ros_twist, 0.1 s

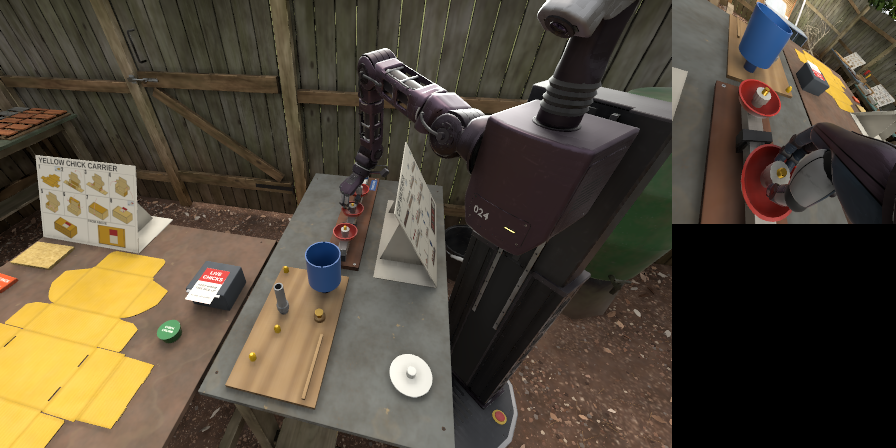R 108 -496 100, -6 -1 -100, 100 4 -7, 20, tips 12 24 104, 20 57 105, 5 55 105, -9 36 47, -18 35 43. Base. Camera 603 221 758, -39 -65 -65, -85 53 -3

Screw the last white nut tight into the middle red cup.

twist: {linear: {x: -0.007, y: 0.000, z: -0.001}, angular: {x: 0.01, y: -0.01, z: -1.75}}
gripper: {position: 0.005}
thumb: {thumb_x: 0.000, thumb_y: 0.000, thumb_z: 0.000}
index: {index_x: 0.000, index_y: 0.000, index_z: 0.000}
middle: {middle_x: 0.000, middle_y: 0.000, middle_z: 0.000}
ring: {ring_x: 0.000, ring_y: 0.000, ring_z: 0.000}
little: {little_x: 0.000, little_y: 0.000, little_z: 0.000}
cmd_vel: {linear: {x: 0.000, y: 0.000}, angular: {z: 0.00}}
